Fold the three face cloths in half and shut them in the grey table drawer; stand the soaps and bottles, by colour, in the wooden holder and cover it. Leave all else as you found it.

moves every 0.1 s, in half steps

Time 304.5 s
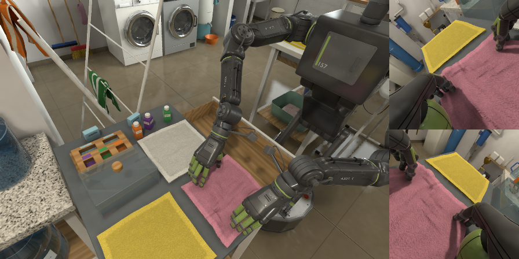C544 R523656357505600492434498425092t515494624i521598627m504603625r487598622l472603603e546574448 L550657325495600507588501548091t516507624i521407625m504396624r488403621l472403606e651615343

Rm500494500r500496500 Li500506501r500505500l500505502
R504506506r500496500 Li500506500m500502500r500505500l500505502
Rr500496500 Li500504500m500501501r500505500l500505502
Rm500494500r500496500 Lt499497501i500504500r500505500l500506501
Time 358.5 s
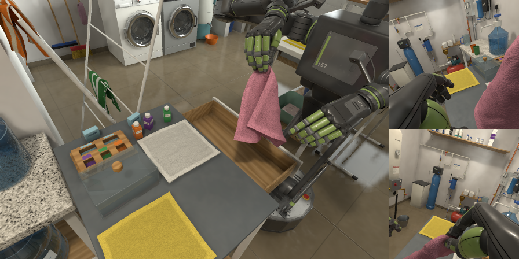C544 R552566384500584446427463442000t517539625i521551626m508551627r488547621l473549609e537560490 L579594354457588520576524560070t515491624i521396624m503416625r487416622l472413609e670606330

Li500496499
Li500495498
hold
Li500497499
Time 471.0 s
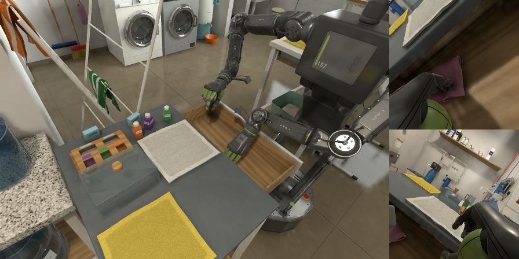C544 R527646437472582449448443436028t515517624i515576625m506544574r490541566l479539560e568592546 L556687405504600503578495562096t515513623i521394624m504393625r488393621l472396602e634626371

Lm500501500
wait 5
Li500501500m500500501
L501500498
L496500494i500502500
L493500492i500503501
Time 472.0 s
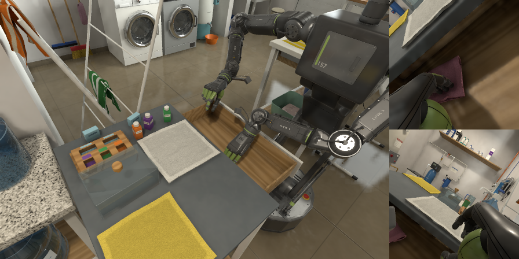C544 R527646437472582449448443436028t515517624i515576625m506544574r490541566l479539560e568592546 L555687405504600503578495562096t515513623i521395624m504395626r488393621l472396602e634626371

L492500489i499504501
L492500489i499506502
L490500488i499506502
L490500488i500506502m499497499
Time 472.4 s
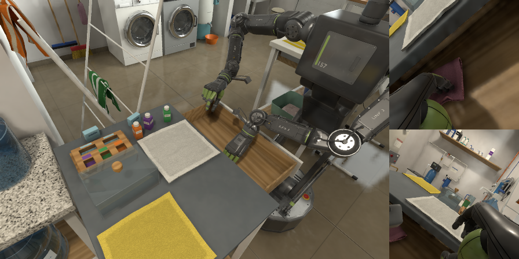C544 R527646437472582449448443436028t515517624i515576625m506544574r490541566l479539560e568592546 L553687403504600503578495562096t515513623i520401626m504396626r488393621l472396602e633626371

L490500488
L490498488i501503501
L490498488m500496499
L490500488
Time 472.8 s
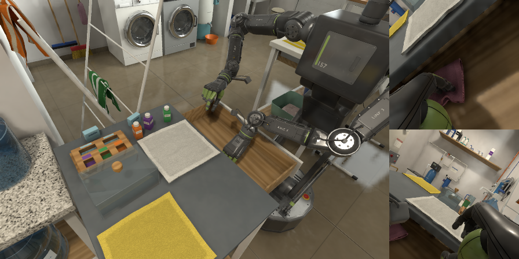C544 R527646437472582449448443436028t515517624i515576625m506544574r490541566l479539560e568592546 L551687401504600503578495562096t515512623i520404627m504395625r488393621l472396602e632625371

L492500489m500497500
L495500493i500499499
L498498495i500498499
L499498497
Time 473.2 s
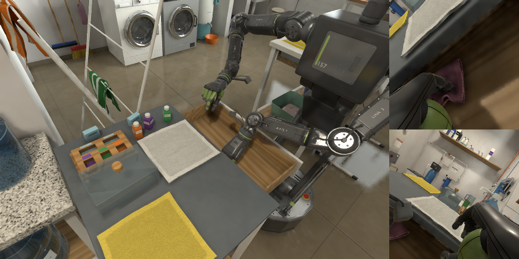C544 R527646437472582449448443436028t515517624i515576625m506544574r490541566l479539560e568592546 L549687399504600503578495562096t515512623i521404626m504393625r488393621l472396602e632624371

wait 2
Lm500499500
Li500501500
hold
Li500501501
Li500503501
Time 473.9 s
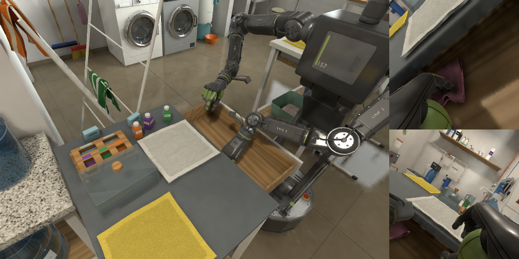C544 R527646437472582449448443436028t515517624i515576625m506544574r490541566l479539560e568592546 L549687399504600503578495562096t515512623i521403626m504393625r488393621l472396602e632624371

Li500502501
Lm500500499
Li501500500
hold
Lm500500501
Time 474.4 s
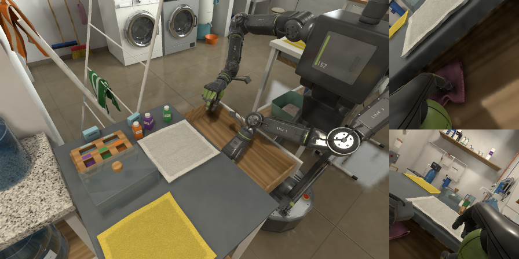C544 R527646437472582449448443436028t515517624i515576625m506544574r490541566l479539560e568592546 L549687399504600503578495562096t515512623i521403626m504393625r488393621l472396602e632624371

Li500499500
hold
Li500499499
L503500499i500499499
Li500498499m501501500
hold
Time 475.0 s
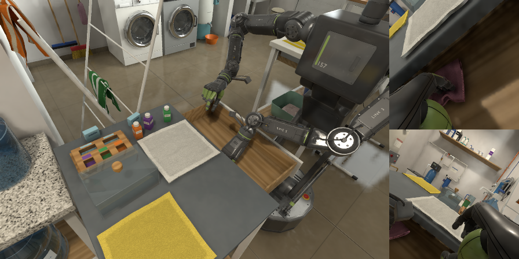C544 R527646437472582449448443436028t515517624i515576625m506544574r490541566l479539560e568592546 L549687399504600503578495562096t515512623i521402626m504393625r488393621l472396602e632624371

Li500500501
hold
Lm500501500
hold
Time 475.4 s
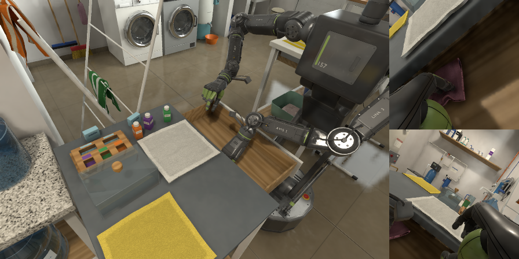C544 R527646437472582449448443436028t515517624i515576625m506544574r490541566l479539560e568592546 L549687399504600503578495562096t515512623i521402627m504393625r488393621l472396602e632624371

Li500499499
Li500497498
Li500495498
Li500493497
Li501492497
Li501490496
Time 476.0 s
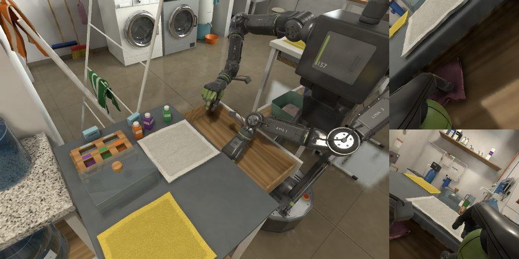C544 R527646437472582449448443436028t515517624i515576625m506544574r490541566l479539560e568592546 L549687399504600503578495562096t515512623i521401626m504393625r488393621l472396602e632624371

Li501490496
Li500490496
hold
Li500492497m500502501
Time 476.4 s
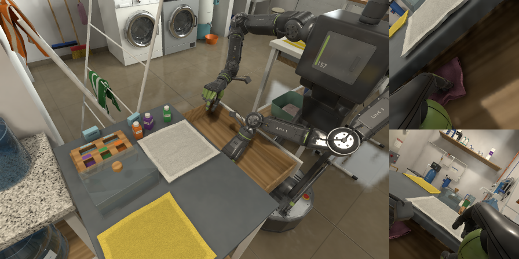C544 R527646437472582449448443436028t515517624i515576625m506544574r490541566l479539560e568592546 L549687399504600503578495562096t515513623i521395624m504393625r488393621l472396602e632624371

hold
hold
Li500499500
Li500504502
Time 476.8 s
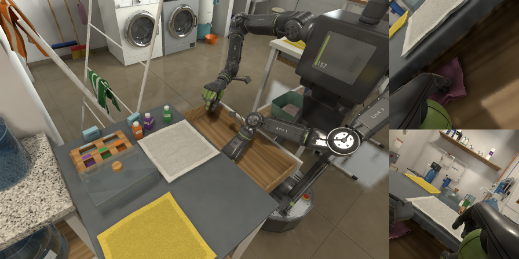C544 R527646437472582449448443436028t515517624i515576625m506544574r490541566l479539560e568592546 L549687399504600503578495562096t515513623i521389622m504394626r488393621l472396602e632624371

L501500503i500505502
L500500504
L499500506m500501500
L497500505
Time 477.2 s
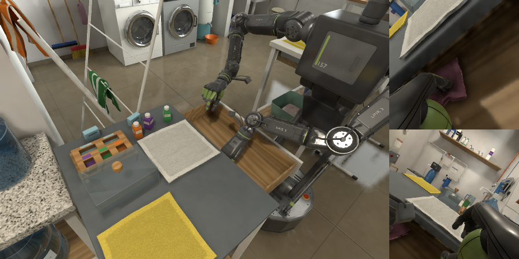C544 R527646437472582449448443436028t515517624i515576625m506544574r490541566l479539560e568592546 L548687400504600503578495562096t515513623i521395624m504394626r488393621l472396602e631624372

L496500507
L496500507
L497500505
Lm501500500
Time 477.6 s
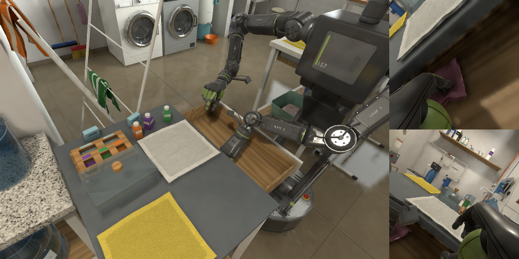C544 R527646437472582449448443436028t515517624i515576625m506544574r490541566l479539560e568592546 L547687401504600503578495562096t515513623i521395624m503395625r488393621l472396602e630624374

hold
L502500501m501499500
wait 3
Lm501499500
hold
L503496499500500500500t500490502i500506501m501507500r500508500l500505503
L502490501i500511501m500512500r500512500l500509505
L504484502m500511500l500508504e493488492
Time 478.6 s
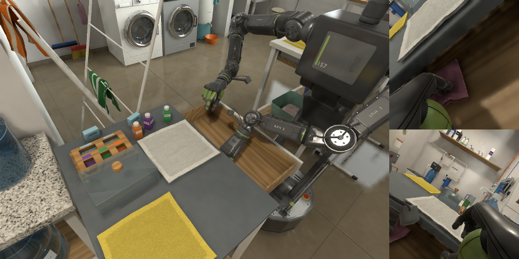C544 R527646437472582449448443436028t515517624i515576625m506544574r490541566l479539560e568592546 L547687401504600503578495562090t515505625i521401626m504400625r488400621l472400605e630624374

L509478504t500495500i500503499m500505500l500504502e492484485
L513476509i500500499m500502500e496486485
L521478517t500493501i500501501m500503500r500505500l500504502e500496491
L524480519499500502500t499500500i500501500m500501500r500503500l500503501e505502494
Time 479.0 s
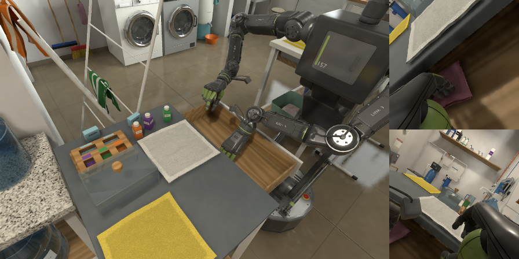C544 R527646437472582449448443436028t515517624i515576625m506544574r490541566l479539560e568592546 L549683403504600503578495562080t515500625i521405625m504405625r488405621l472404606e629621371

L526480520497502505500t500501500r499500500l501500500e508504493
L524478519496504507500t500503499l500497499
L521476515495506506500m500499500r500498500
L521476513495506506500
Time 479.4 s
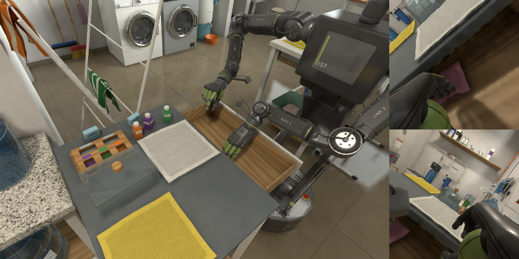C544 R527646437472582449448443436028t515517624i515576625m506544574r490541566l479539560e568592546 L554678407499600500580500560080t515501625i521406625m504406625r487406621l472404607e631622369

L517478511496504504500
L512484508496504503500e505508503
hold
L504496502499500502500
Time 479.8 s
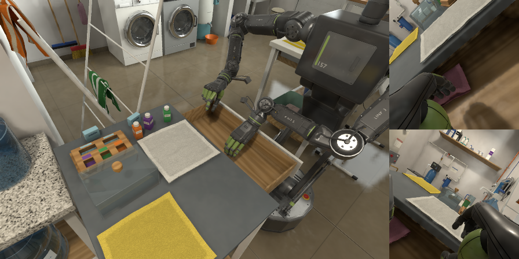C544 R527646437472582449448443436028t515517624i515576625m506544574r490541566l479539560e568592546 L556675409497600497581504558080t515501624i521406625m504406625r488406621l472404607e633623368

hold
hold
hold
Rt500496501i500505501m500500505r500499502
Rt500487502i502513502m499505524r500498516l501498506
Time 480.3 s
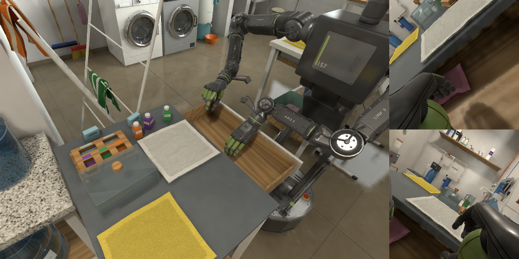C544 R527646437472582449448443436028t515517624i515576625m506544574r490541566l479539560e568592546 L557675409496600497581505558080t515501624i521406625m504406625r488406621l472404607e633623368

Rt500477500i504523500m498530544r498511541l500502528
Rt500476498i505521499m497553544r495544553l496528546
Rt500482497i504515498m498551527r496560540l493557539
Ri502508498m501536509r499554516l493560517
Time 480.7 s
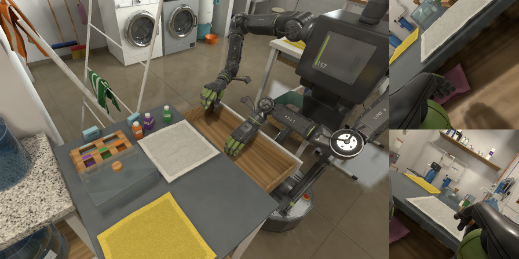C544 R527646437472582449448443436082t515493625i519600626m503579623r487562616l478549599e568592546 L557675409496600497581505558080t515501624i521406625m504406625r488406621l472404607e633623368

Rt500497499m501517500r502526501l497538498
Rm501509500r501514498l500515495
Rt500506501i500494500m500497499r500498499l500499500 L503496499
R502500501499500502500t500509502i500491501m500490500r500497499l499497502 L506486496497504505500
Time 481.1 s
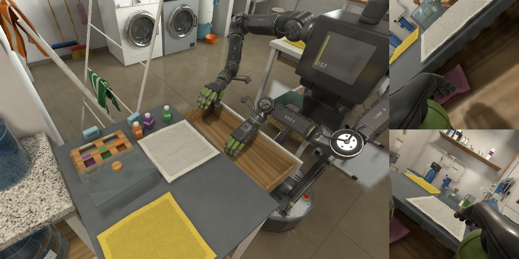C544 R527646437472582449448443436096t515489623i521603625m504605626r487604622l473600605e568592546 L557675409496600497581505558080t515501624i521406625m504406625r488406621l472404607e633623368

R499502502498500504500t500509501i500495500r500491500l499499501 L508474493494508513500
R496506503497502505500t500506500i501496500m500495500r500496500l500499501 L512462490490510520500
R496508503496502507500t500505501m500501500r500497500 L512454490489512526500
R497510501495502506500t500516501i500491501m500497500 L507456490487514527500
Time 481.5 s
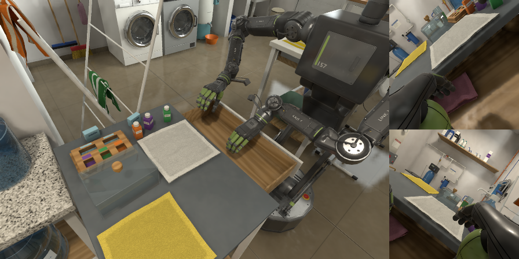C544 R526648438469580448450440438082t515499624i521595626m504595625r487596622l472597606e570596546 L558667407482598492584519551080t515501624i521406625m504406625r488406621l472404607e636623362

R496512500496502507500t500507501i500498501m500498500 L503460490487514527500
R494512499496500507500t500513500i500495501m500495500 L499468493487514527500e510488476
R492512498496500507500t500491499i500504499m500501500 L496476494487512527500e507490481
R493514496496502507500m500501500 L488482496487506527500
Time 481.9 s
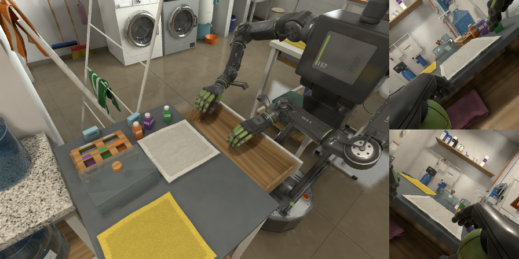C544 R524651438465576446453436440067t515510625i521590626m504592625r487595622l472596607e575604546 L556660405462591485582541540080t515501624i521406625m504406625r488406621l472404607e639621357

R492518494496504507500 L479486498484500528500
R490518488496504509500 L466488501483498530500
R487518487496504509500 L457490501484498528500
R486516484496504507500 L457494496485498526500
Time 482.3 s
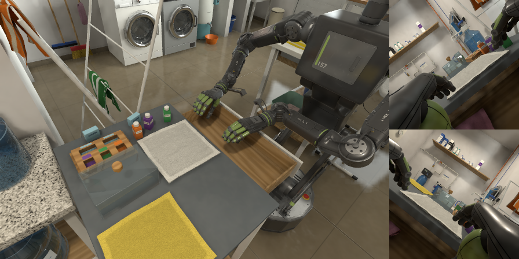C544 R521655436459572445455431443080t515499625i521594625m504594625r487595622l472596607e581615542 L548657404444579474571562534080t515501624i521406625m504406625r488406621l472404607e636622361

R482512482497502505500 L461498489487500522500e481498520
R478510478498500504500 L462500481494500513500e484490510
R472508475e488524470 L462500474e487488504
R468506471 L463502471e487490503
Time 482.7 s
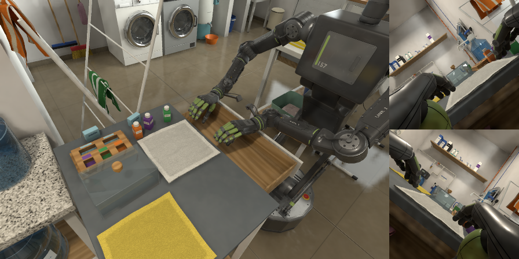C544 R516658431457571444456429445080t515499625i521594625m504594625r487595622l472596607e582623536 L539657401436571470564571531080t515501624i521406625m504406625r488406621l472404607e633621364

R462506468 L463506466e487490503
R458504463 L460510464e488490505
R458504463 L462510463e487492507
R464500469 L470508470e490494506
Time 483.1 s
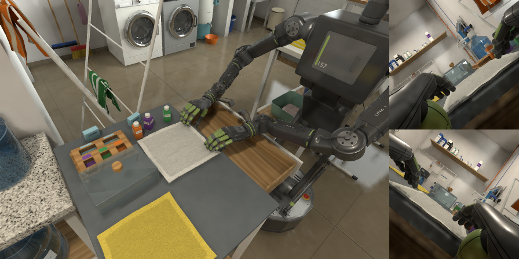C544 R506660423457571444456429445080t515499625i521594625m504594625r487595622l472596607e576627527 L530660393436571470564570531080t515501624i521406625m504406625r488406621l472404607e631619365

R475498479 L480506477e492496507
R488496487 L491502487
hold
R502496501
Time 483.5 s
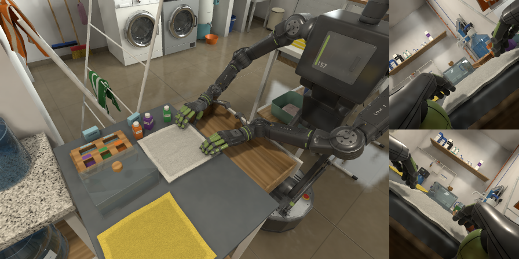C544 R502660420457571444456429445080t515499625i521594625m504594625r487595622l472596607e574628523 L527661390436571470564570531081t515502624i521406625m504406625r488406621l472404607e630618365

Lt500499500
L503500499
R503502499 L502502501
R504506500 L504506502t500498500
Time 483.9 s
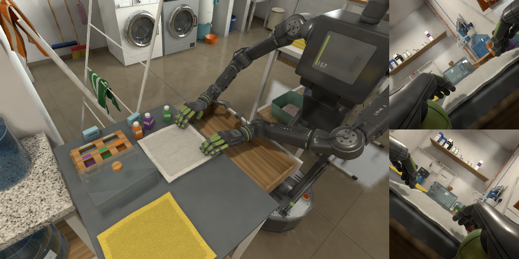C544 R502660421457571444456429445080t515499625i521594625m504594625r487595622l472596607e574628523 L527662390436571470564570531081t515501624i521406625m504406625r488406621l472404607e630618366

R504508500502502501500 L504510502499500502500t500499500
R504510502 L504512502e505514512
R501510503 L504510502t500501500e508518511
R504508502 L504508500e507514508
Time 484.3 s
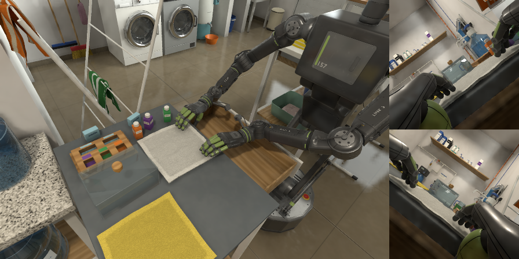C544 R502664421456571445456429445080t515499625i521594625m504594625r487595622l472596607e577632521 L527665390436571470564571531079t515500624i521406625m504406625r488406621l472404607e631621368

Le504506506
hold
hold
hold
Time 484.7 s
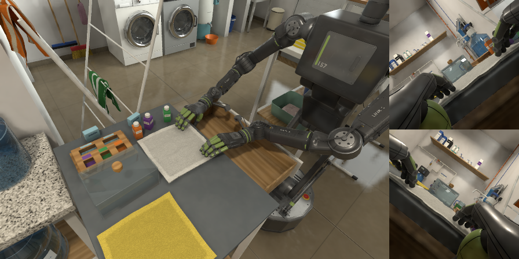C544 R502664421456571445456429445080t515499625i521594625m504594625r487595622l472596607e579633520 L527665390436570469563571531080t515501624i521406625m504406625r488406621l472404607e632622368

hold
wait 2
R504494497
hold
hold
